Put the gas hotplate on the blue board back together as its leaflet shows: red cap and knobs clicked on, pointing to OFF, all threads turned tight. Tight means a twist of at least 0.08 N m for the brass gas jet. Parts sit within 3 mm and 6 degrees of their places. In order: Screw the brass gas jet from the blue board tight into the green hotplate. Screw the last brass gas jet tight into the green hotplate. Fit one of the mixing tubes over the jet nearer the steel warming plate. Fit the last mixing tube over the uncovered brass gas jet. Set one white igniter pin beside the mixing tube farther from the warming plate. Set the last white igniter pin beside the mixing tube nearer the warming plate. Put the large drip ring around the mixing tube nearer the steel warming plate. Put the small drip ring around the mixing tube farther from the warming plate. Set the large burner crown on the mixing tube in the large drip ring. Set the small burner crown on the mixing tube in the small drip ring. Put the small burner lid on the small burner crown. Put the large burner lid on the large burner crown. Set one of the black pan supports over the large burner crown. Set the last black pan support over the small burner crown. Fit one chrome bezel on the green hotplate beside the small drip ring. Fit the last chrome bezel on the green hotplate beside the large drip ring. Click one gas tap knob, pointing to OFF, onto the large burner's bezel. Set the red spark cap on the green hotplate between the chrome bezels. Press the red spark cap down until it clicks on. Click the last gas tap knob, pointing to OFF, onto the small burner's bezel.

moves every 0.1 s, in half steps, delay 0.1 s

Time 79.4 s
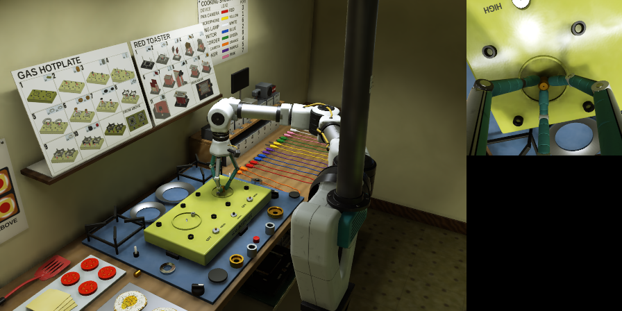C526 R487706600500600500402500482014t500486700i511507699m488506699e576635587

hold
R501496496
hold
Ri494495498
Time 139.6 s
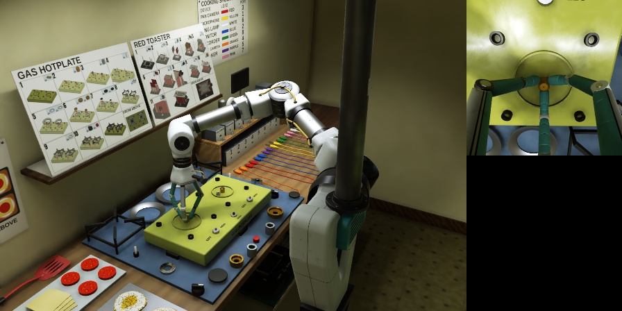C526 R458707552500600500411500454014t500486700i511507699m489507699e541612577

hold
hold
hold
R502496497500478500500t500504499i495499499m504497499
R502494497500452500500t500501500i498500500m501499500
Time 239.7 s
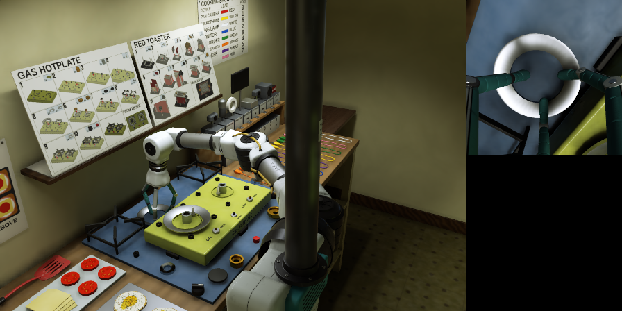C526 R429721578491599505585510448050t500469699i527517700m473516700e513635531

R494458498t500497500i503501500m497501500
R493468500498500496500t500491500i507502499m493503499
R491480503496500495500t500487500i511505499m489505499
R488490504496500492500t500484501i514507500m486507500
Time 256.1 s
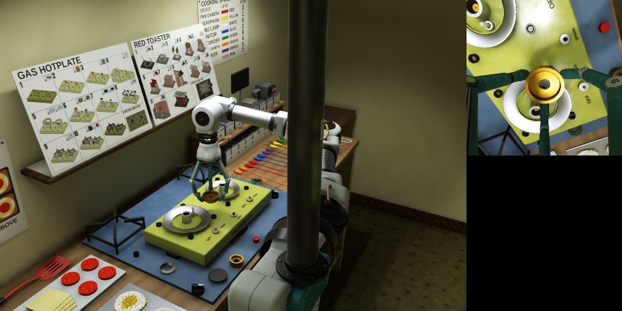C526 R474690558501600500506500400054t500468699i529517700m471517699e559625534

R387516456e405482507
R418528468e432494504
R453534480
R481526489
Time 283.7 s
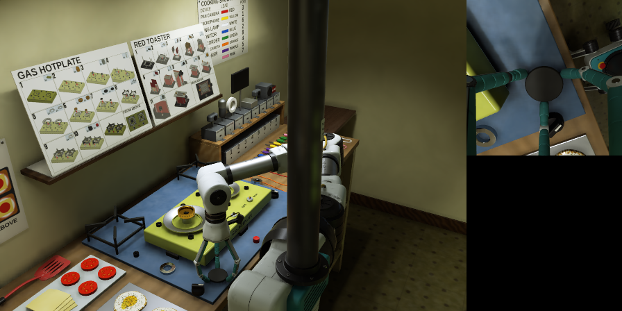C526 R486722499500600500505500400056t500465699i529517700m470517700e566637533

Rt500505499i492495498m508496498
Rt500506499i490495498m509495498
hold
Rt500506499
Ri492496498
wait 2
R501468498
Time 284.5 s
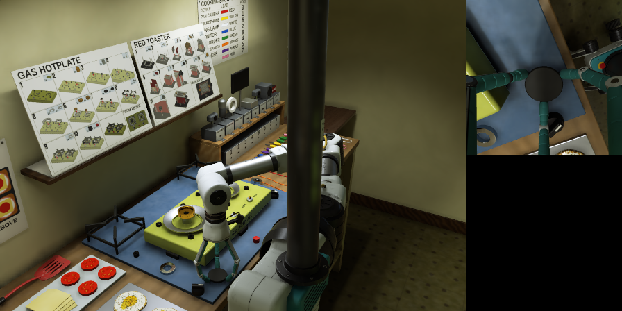C526 R486722499500600500505500400054t500466699i529517699m471517699e566637533

R501438498
R497398505
R493372514e511470498
R478366538e502464501
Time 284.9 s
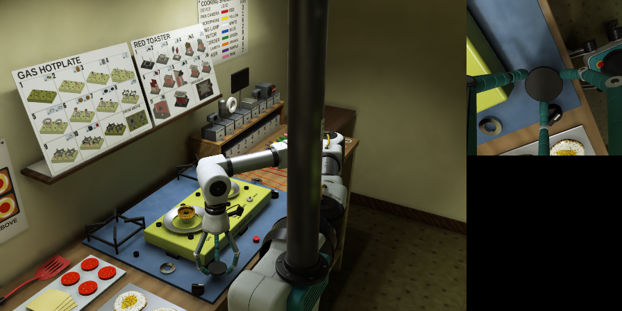C526 R486710500500600500505500400054t500466699i529517699m471517699e567635533

R467376562
R452404591
R441434610
R435462623
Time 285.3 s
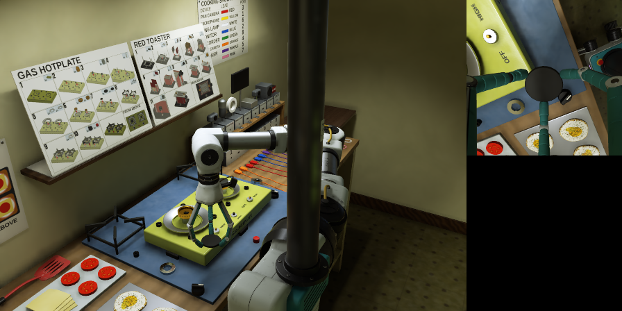C526 R479694512500600500505499400054t500466699i529517699m471517699e564630534

R433480629
R431490632
R431496632
R432498630
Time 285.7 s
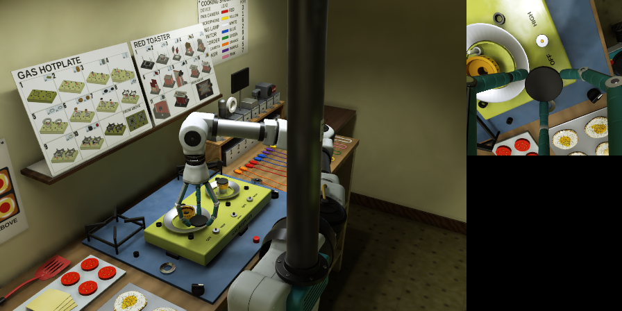C526 R468692533501600499505499400054t500466699i529517699m471517699e556629535

R436498624e438490506
R450504597
R466510567
R482508534
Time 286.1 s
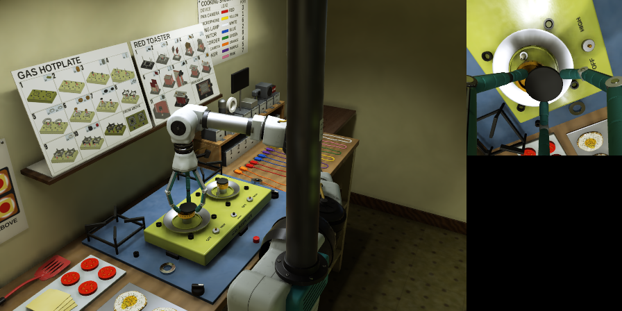C526 R460693550501600499505499400054t500466699i529517699m471517699e547628536

hold
hold
hold
R501496496502500501500
hold
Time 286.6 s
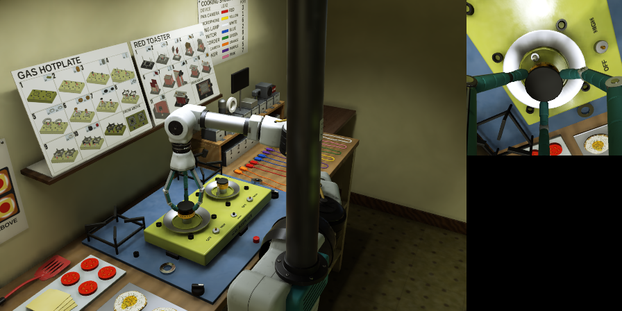C526 R458694552500600500505500400054t500466699i529517699m471517699e546628536

hold
R499504497
R499510497
R499518497
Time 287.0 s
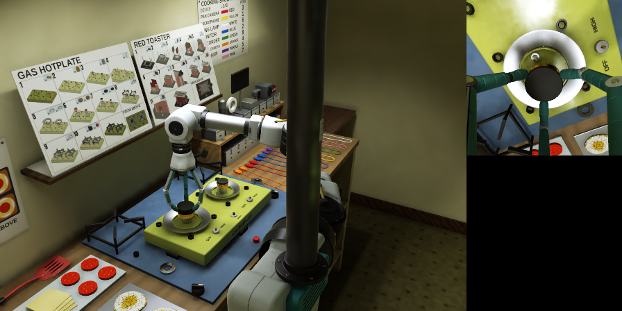C526 R458694552500600500505500400054t500466699i529517699m471517699e546628536

R501518496
R502514497
R502506497
hold
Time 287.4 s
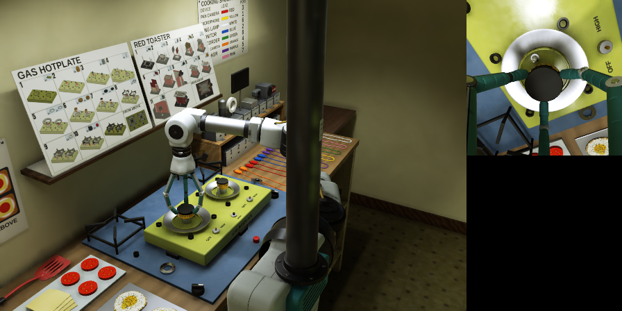C526 R458698552500600500505500400054t500466699i529517699m471517699e546630536

hold
Rt500504499i494497499m507497499
Rt500501500i498499500m502499500
Rt500499500i501500500m499500500
Rt500499500i501501500m499500500
Rt500498500i502501500m498501500
Rt500498500i502501500m498501500
Rt500496500i505503500m496502500
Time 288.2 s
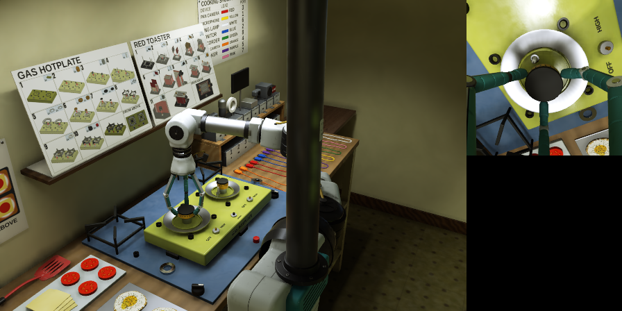C526 R458698552500600500505500400060t500463699i531518700m468518699e546630536

Ri504502500m497502500
hold
Rm499501500
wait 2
R498472496502492501500t500494500i505503500m495503500
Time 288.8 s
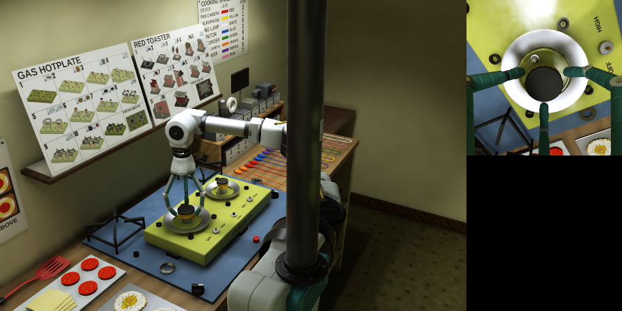C526 R458698552500600500505500400067t500460699i535520700m465520699e546630536

R491448496502478501500t500488500i510506500m490506500
R473438493503442502500t500484500i514508500m487508500
R458450490503406502500t500484500i515508500m486509500
R445470489506376502500t500484501i515508500m485509500
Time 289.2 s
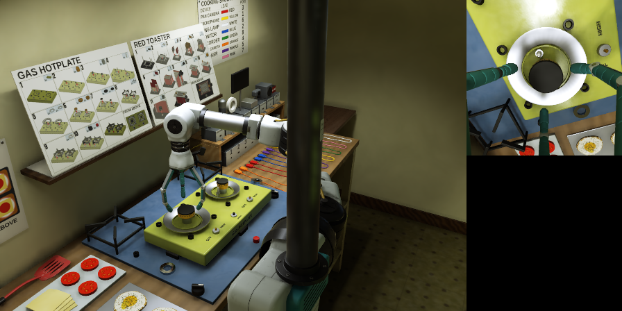C526 R455691552499600501528501404101t500443699i549528700m451528700e543628536

R439486490506362502500t500484501i515509500m485509500
R438494488508358503500t500483500i515509500m485508500e448494498
R436496490508356503500t500483500i514509500m485508500
R438496488509356501500t500484500i514508500m485508500
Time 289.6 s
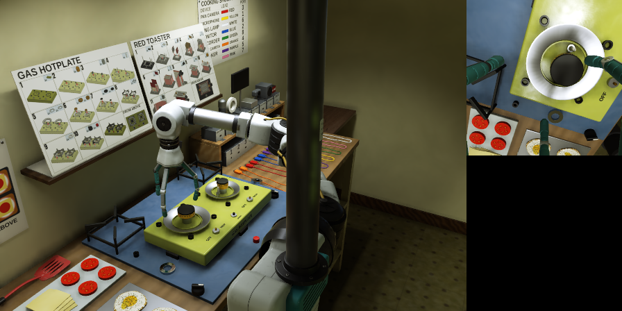C526 R447689551497600502580504440141t500423700i567538700m434538700e538627535

R438498488510356500500t500486500i513507500m487508500
R436498487512356501500
R435498489512356501500
R438496488513354499500
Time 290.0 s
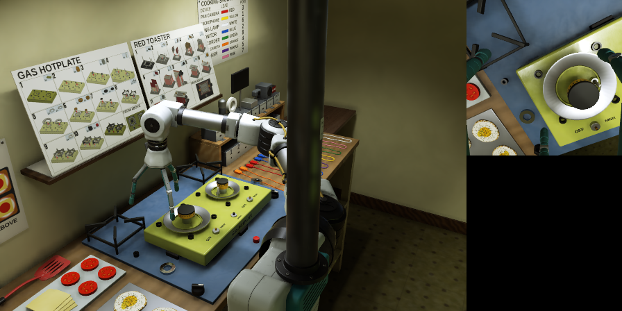C526 R435689549494600504597505523175t500406700i582547700m418548700e528627534

R438496488516354499500e451496490
R438496488516356499500
R438496488516356499500
R438496488517356497500
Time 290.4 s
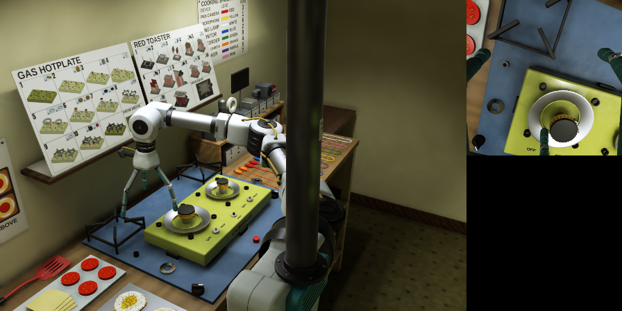C526 R425689548491599506554500584175t500406700i582547700m418548700e520626532

R438498488518356495500
R436498490519356496500
R436498490521356495500
R438508488521356495500
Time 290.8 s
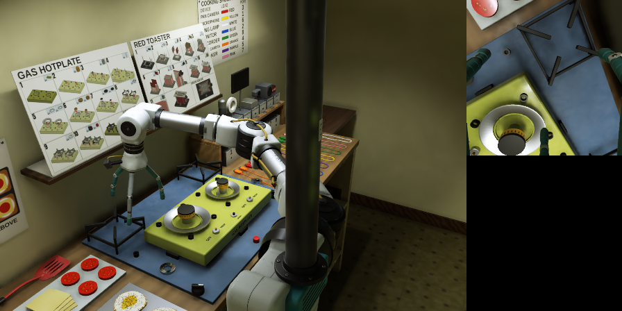C526 R415689547488599507480491598175t500406700i582547700m418548700e512626530

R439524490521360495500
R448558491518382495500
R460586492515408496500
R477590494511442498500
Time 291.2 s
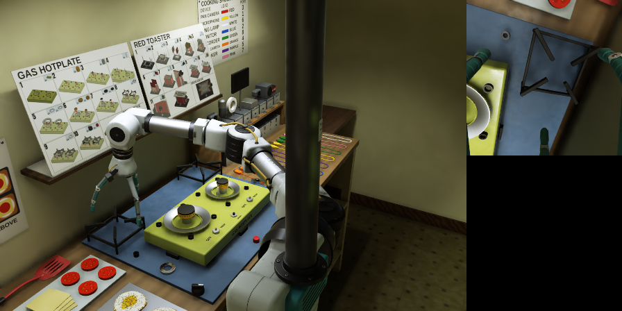C526 R406696546486599508424484563175t500406700i582547700m418548700e505629528

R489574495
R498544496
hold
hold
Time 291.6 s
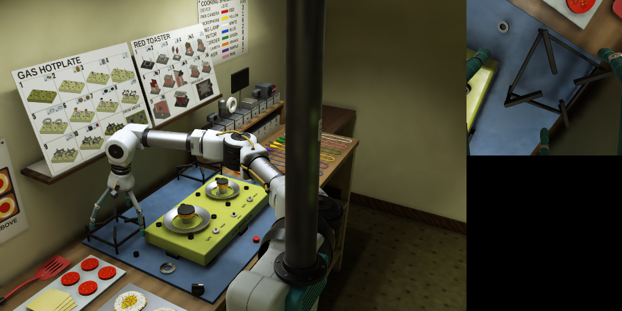C526 R405706546485599509416483552175t500406700i582547700m418548700e504633527

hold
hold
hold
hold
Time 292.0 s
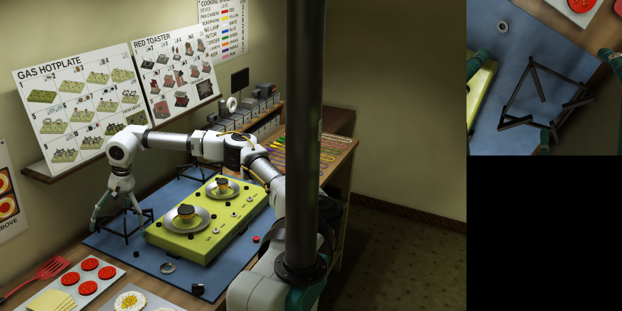C526 R405706546485598509416483552175t500406700i582547700m418548700e504634528

R517486485498500496500
R538474473496500495500e522484510
R571470454494500488500
R596474438491500484500
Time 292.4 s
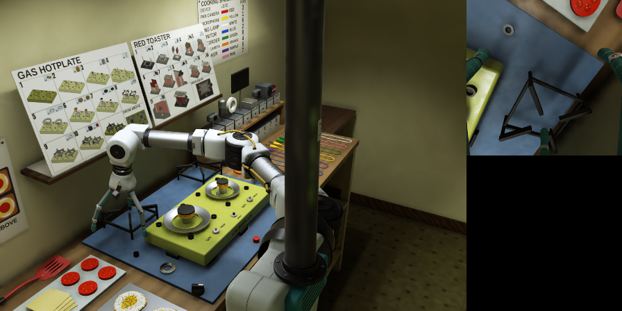C526 R409704543488599508416485552175t500406700i582547700m418548700e507632529

R612480429488500482500
R615486429488500482500
R595488439490500483500
R572490452492500487500
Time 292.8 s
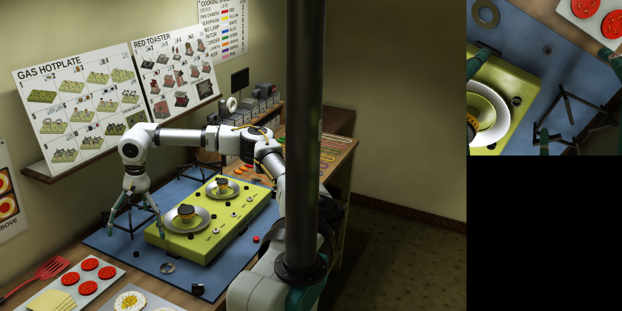C526 R426702533496600502415496552175t500406700i582547700m418548700e519631533

R542494471
hold
hold
hold
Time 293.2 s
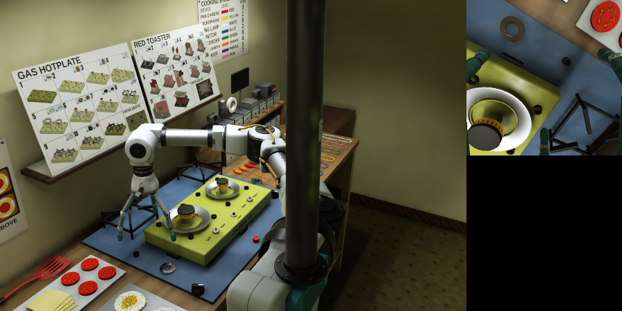C526 R432701529500600500415500552175t500406700i582547700m418548700e521631533

hold
hold
B500504500
B500515500
B499530501
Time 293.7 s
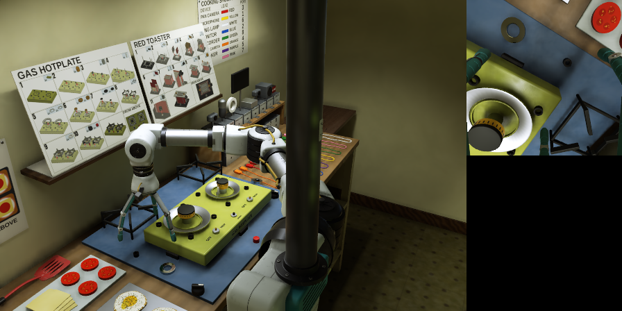C526 R432702528500600499415500552175t500406700i582547700m418548700e520631531

B499545501
B498556501
B499562501
B498562501
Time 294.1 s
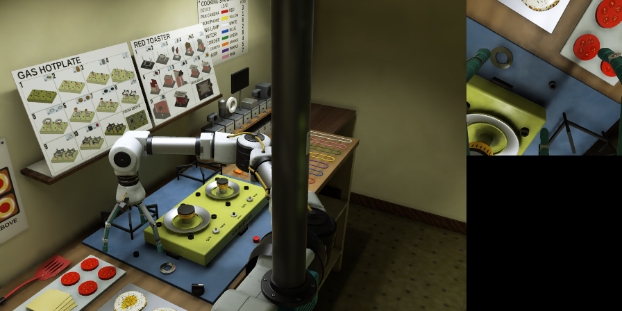C526 R420701509500600500415500552175t500406700i582547700m418548700e508630513

B499556501
B498547501
B499535501
B499520501
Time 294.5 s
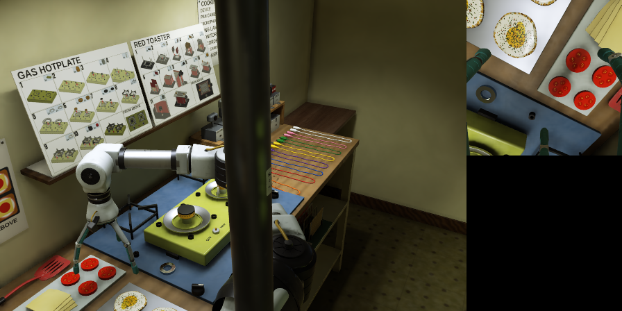C526 R409701489500600501414500552175t500406700i582547700m418548700e499631495

hold
hold
hold
hold
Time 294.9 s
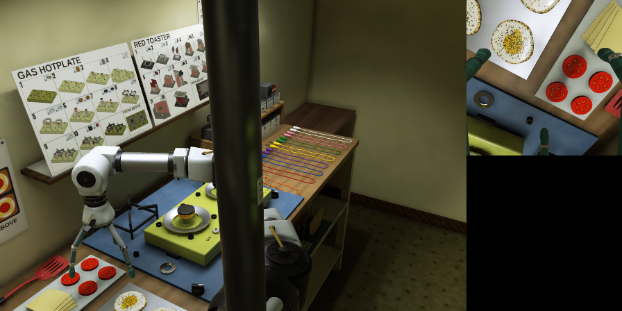C526 R409701490500600500414500552175t500406700i582547700m418548700e499631494

hold
hold
hold
hold
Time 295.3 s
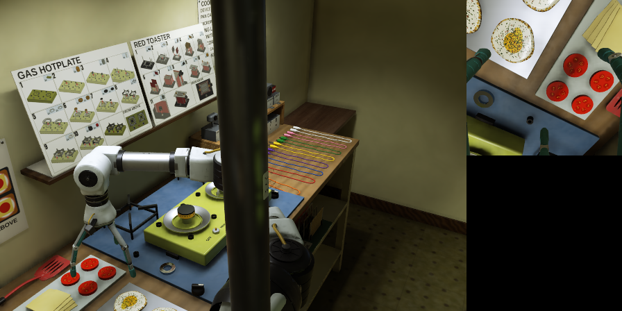C526 R409701489500600500414500552175t500406700i582547700m418548700e498631494

hold
hold
R499498512502526501500t500501500i499500500m501499500
R496498524502556504500t500507500i494497500m506496500
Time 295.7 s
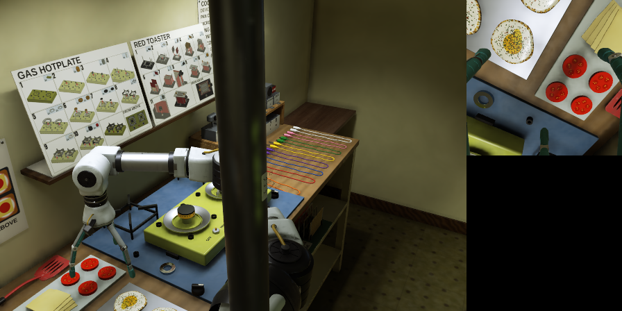C526 R409701489500600500414500552175t500406700i582547700m418548700e498631494

R492496543501594506500t500511500i491495500m509494500
R490496556502620508500t500511499i491495499m509495499
R489496565500636510500t500510499i492495499m509495499
R488498567500642510500t500511500i491495500m510495500
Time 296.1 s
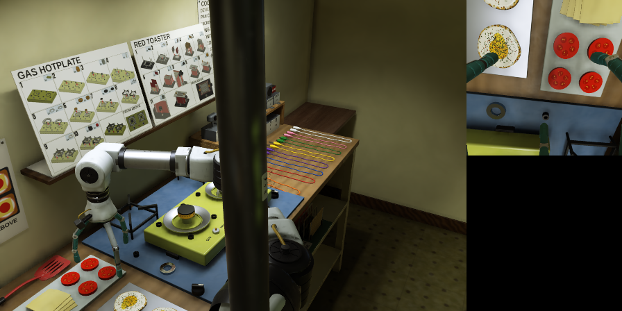C526 R407701498497600502456497590147t500420699i570540700m431540699e498631494

R487498569499644512500t500513500i490494500m511494500
R487498569496646512500t500513500i490494500m511494500e496500499
R488496567495646514500t500512500i490494500m510494500e496498499
R488496567494646515500t500512500i490494500m511494500
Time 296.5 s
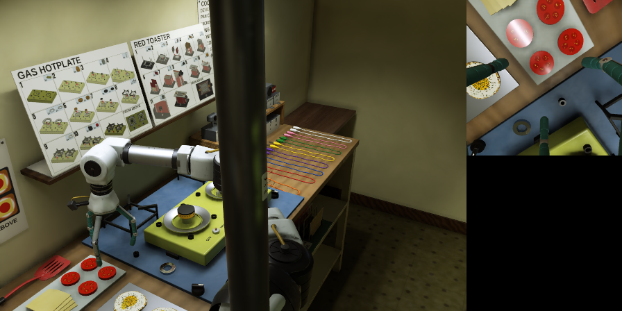C526 R404701509493600504532499595116t500437699i557533700m444532699e498631494

R488496567494646515500t500512500i490494500m511494500
R487498569491644516500t500512500i490494500m510494500
R487498569490644518500t500512500i490494500m510494500
R488498570487644518500t500512500i490494500m510494500
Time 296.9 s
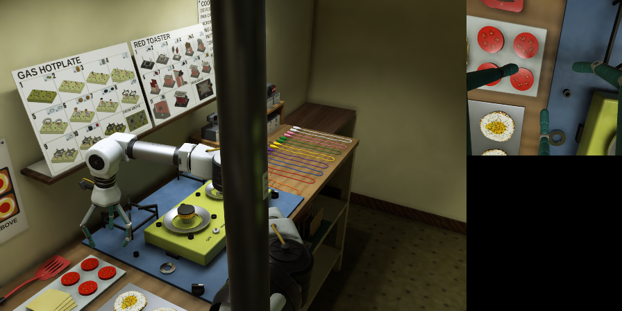C526 R402701519490599506584506554089t500451699i546526700m456526699e497631494

R489496568487644518500t500512500i490494500m510494500
R489496568485644519500t500512500i489494500m510494500
R488496567484644520500t500512500i489494500m510494500
R487496569482644522500t500512500i489494500m510494500
